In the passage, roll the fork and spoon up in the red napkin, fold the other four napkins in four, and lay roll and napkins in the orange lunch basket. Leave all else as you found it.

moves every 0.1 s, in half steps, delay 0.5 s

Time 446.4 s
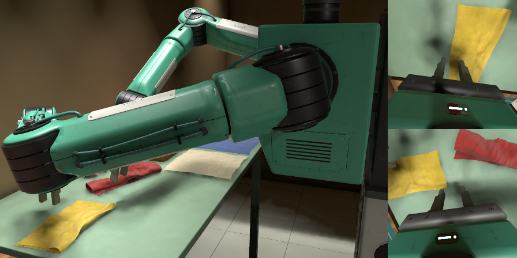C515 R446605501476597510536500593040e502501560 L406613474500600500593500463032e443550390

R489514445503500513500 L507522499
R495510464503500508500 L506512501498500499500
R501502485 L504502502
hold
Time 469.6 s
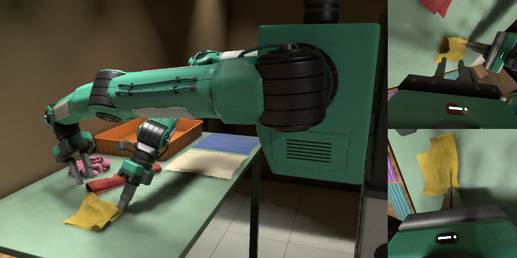C515 R450622486461587470533544584002e511534577 L424606495542576450584447490030e458537453

L505498494
hold
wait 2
R501498498500500500510 L503496495
R500498496500500500511 L504494493
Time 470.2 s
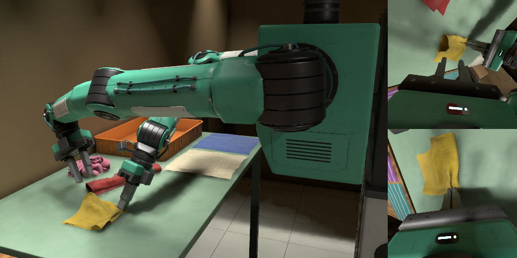C515 R450622486461587470533544584002e511534577 L424605495542576450584447490030e457536452

R499498493 L502492492
R500498491500500500505 L502492492
R499496493 L500492491
R501496494 L501492489
R502492496 L501490489499496502500
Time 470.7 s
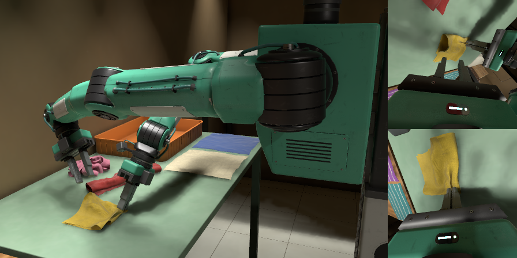C515 R450622486461587470533544584002e510534577 L424605494542576450584447490030e457536451

R503488499 L500490487496492504500e502490501
R507480504 L500492487493486510500e497494501
R512472508 L500490487489480513500e498496499
R513468511 L499492484488478514500e496498496
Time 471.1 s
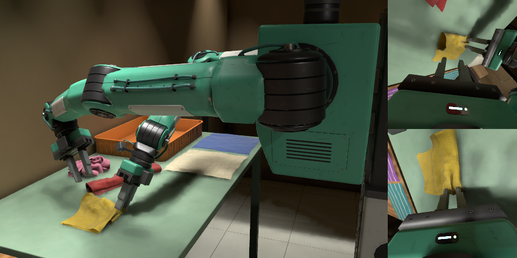C515 R450622485461587470533544584018e510534576 L424604493542576450584447490030e456534450

R514468512 L497490483488478516500
R517470515503500499500 L499490479490478515500
R521470521504500497500 L501490476494478517500
R529468528505502494500 L503492470497476519500
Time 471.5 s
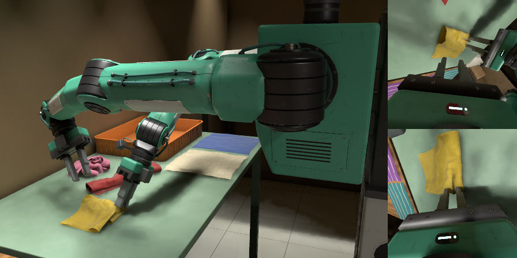C515 R450620485461587470533544584018e510533576 L423602491542576450586450497030e454531448

R534468535507504490500 L507492468500476522500
R538468541511504487500 L509490464504476524500
R540470545511502487500e522454518 L511490463506474523500e481448430
R542470545512502486500 L511490463508474524500e484452428
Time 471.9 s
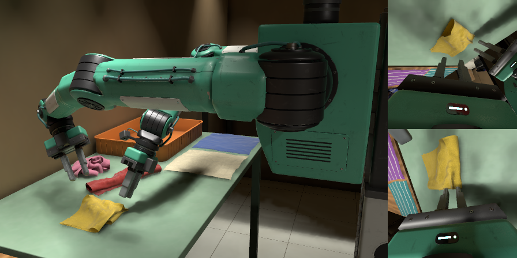C515 R453613488461587470533544584018e513528580 L422601488542576451590460515030e452528444

R542472545512504486500 L511492465511476523500e484470423
R538474541512504486500 L511492468510478521500e487486422
R535478537511502487500 L511492470509480518500
R530480530510502489500 L508494475508484515500
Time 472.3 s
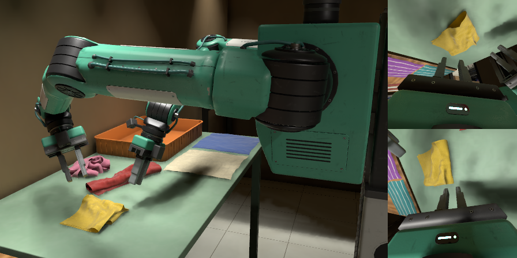C515 R460606496466591475537537585018e518520585 L423599482537583457592475532030e446518430

R523484525508502493500 L507494481505488512500
R513490513 L505496489504492506500
R504496504501500498500
hold
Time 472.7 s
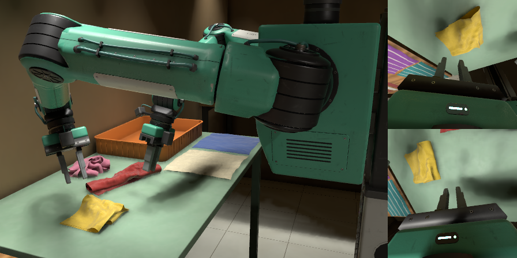C515 R468601506475595484543526587018e524511588 L425598474529591469588488547030e442510412

R501500498
hold
hold
L502496501
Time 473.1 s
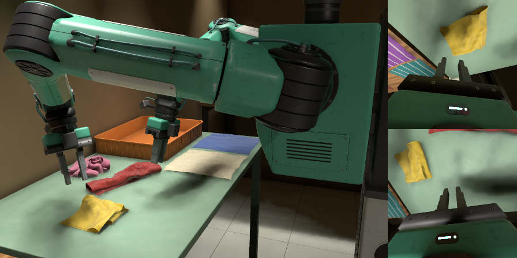C515 R473597511480597489545519587018e527507590 L427597470523594476583493555030e442506404

L501498503
hold
hold
hold
L503506495503492504500
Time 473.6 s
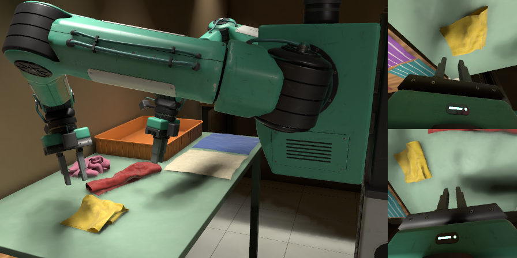C515 R473597511481597489545519587018e527507590 L427597470523594476583493555030e442506403

L504514491505484509504
L504520488505478512500
L504522488506476514500
L504524487508474515500
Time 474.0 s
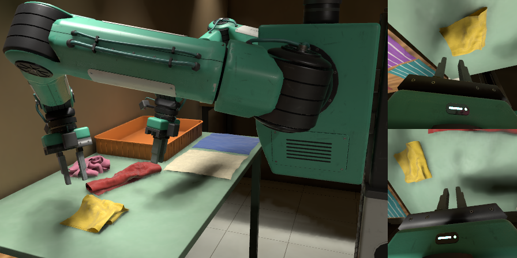C515 R473597511481597489545519587018e527507590 L426597471523594476583493555030e442506404

L504524487509472513506
L503528486509472513500
L503530486509472513500e497526461
L504532487512472512500e496538458
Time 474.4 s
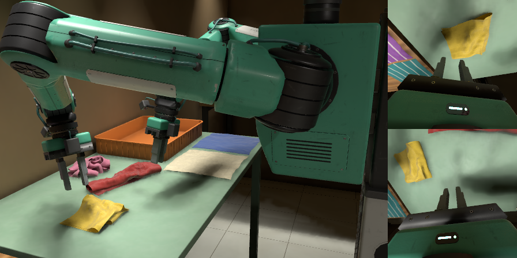C515 R473597511481597489545519587018e527507590 L427601469520596482576497565034e442506400

L505534489511474510500e498530468
L504538491509476509500e499522479
L505544494509478509500
L505550494509480509500
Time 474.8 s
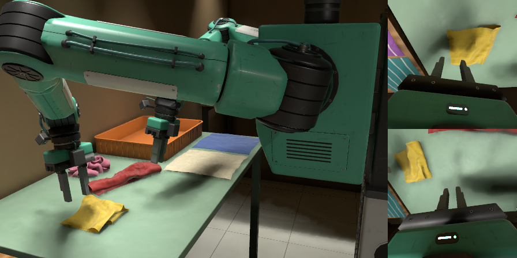C515 R473597511481597489545519587018e527507590 L427607467512599491562499579040e442506394

L504546496508484506500e497536492
L504530497503490504500e498528495
hold
L502498501500500500500
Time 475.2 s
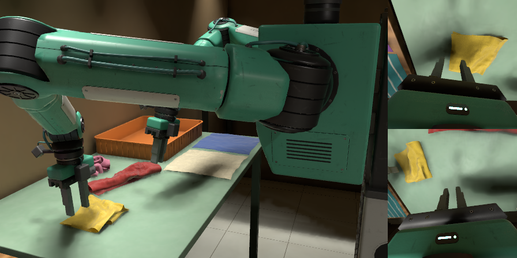C515 R473597511481597489545519587018e527507590 L428615464506600500545497589040e441512386

hold
L503498499
hold
L503500499
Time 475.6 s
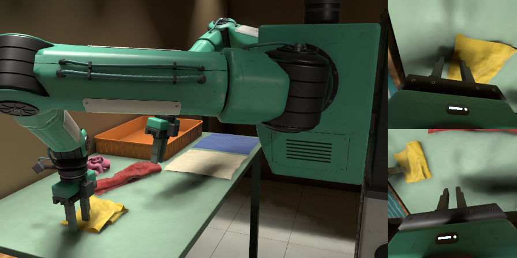C515 R473598511481597489545519587018e527507590 L428623464502600504536495593040e441518384

L503502499
L502504501
L500504500
L501504498
L503504499
L503506499
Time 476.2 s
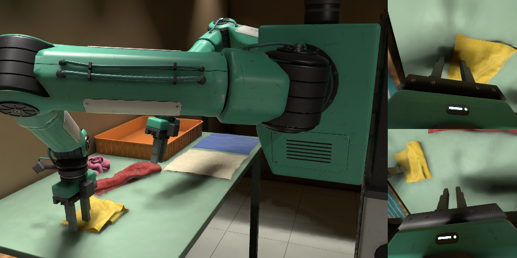C515 R473597511481597489545519587018e527507590 L429623464502600504537495593040e441518384

L502506501
L502504501
L502506501502500501496
L503504504
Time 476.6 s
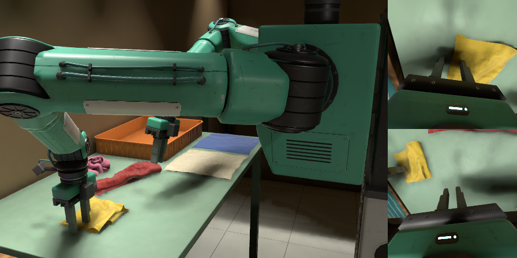C515 R473597511481597489545519587018e527507590 L428624464502600504537495593040e441519384

L507504508502500501496
L507504512
L509504513501500498496
L509502513
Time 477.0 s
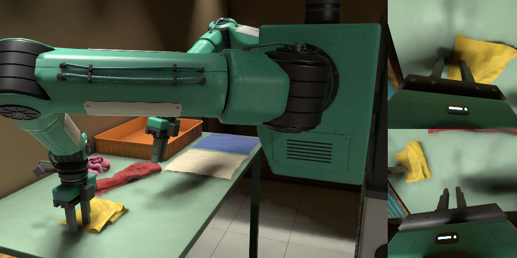C515 R473597511481597489545519587018e527507590 L429625464502600504536496593040e441520385

L506502510503500499496
L505502507
L505502507502500501496
L506502510
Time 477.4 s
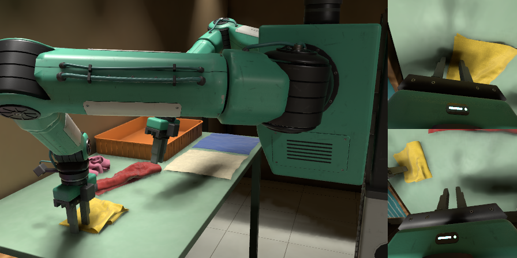C515 R473597511481597489545519587018e527507590 L429625464501600504536496593033e441519385

L506502510500500500496
L505504507
L504504502500500500496
hold
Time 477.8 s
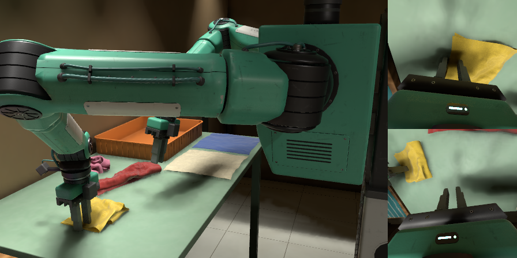C515 R473597511481597489545519587018e527507590 L429625466502600504536495593026e440520387

L503504499500500500496
hold
L503504499500500500497
hold
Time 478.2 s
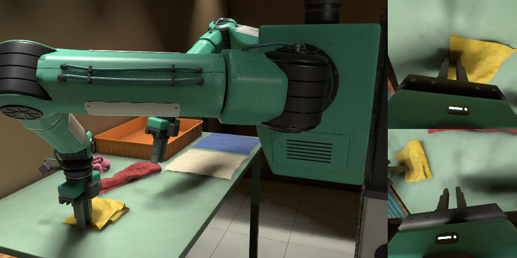C515 R473597511481597489545519587018e527507590 L430625468502600505536495593018e440520388

L502506496500500500497
hold
hold
hold
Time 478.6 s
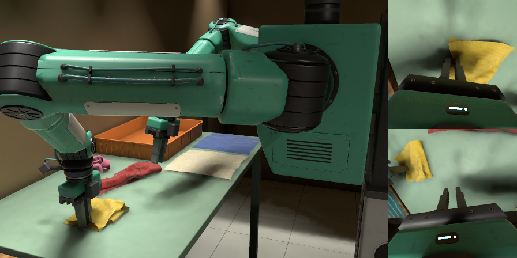C515 R473597511481597489545519587018e527507590 L430625468502600505536495593011e440520388

L505488503505502498497
L509470509512502495500
L508456515512500495500
L509454518508500497505
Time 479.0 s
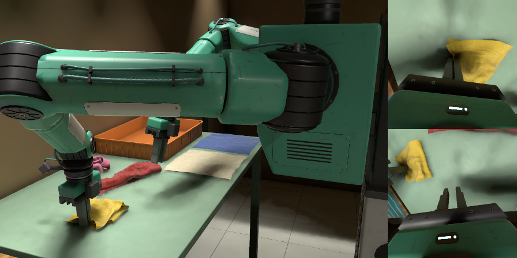C515 R473597511481597489545519587018e527507590 L430625469502600505536494593002e440520388

L512456521505500498500
L514460525504500497500e500482509
L514462529503500499500e499482520
L515464532503500499500e499484520
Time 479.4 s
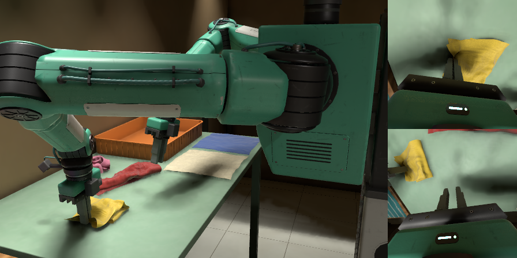C515 R473598511481597489545519587018e527507590 L431624469503600508537491593002e441520385

L517468533
L517470533
L518476536
L518480540
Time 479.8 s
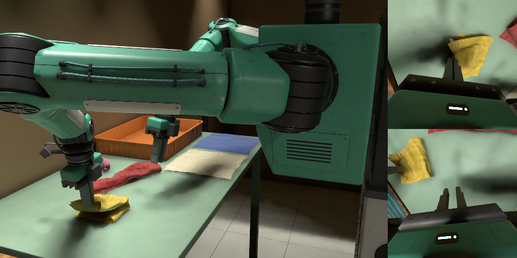C515 R473597511481597489545519587018e527507590 L433613474506599514536485592002e441517384

L521482544
L521482544e500492540
L519484538502500501500e501492538
L516488530
